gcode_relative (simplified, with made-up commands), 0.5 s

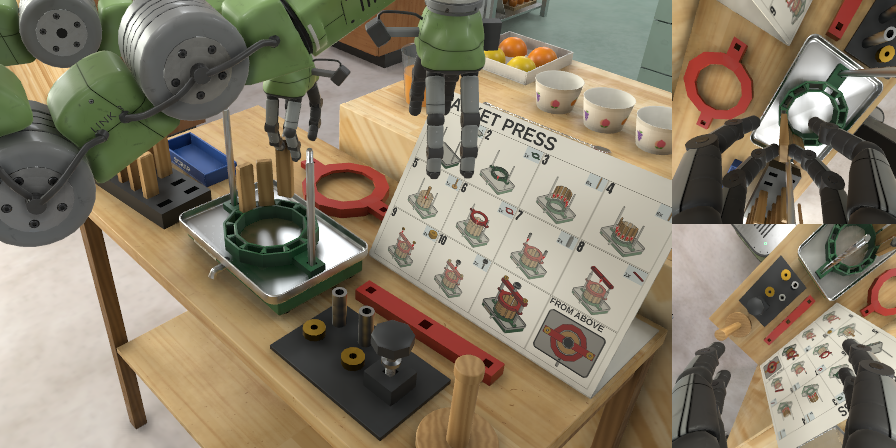R 570 -330 344, 0 0 -100, 64 77 0, 126, tips 18 -74 147, 18 74 147, -18 74 147, -18 -74 147. L 604 -12 192, 0 0 -100, -88 -47 0, 53, tips 18 34 147, 18 -34 147, -18 -11 148, -18 11 148. Base. Camera -6 -782 728, 55 60 -58, 74 -67 1

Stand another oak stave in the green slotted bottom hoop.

T1 G91 G1 X0.1 Y-0.3 Z-0.1
T2 G91 G1 X-0.2 Y-0.4 Z-5.9 A0.0 B0.0 C0.0 S53.1
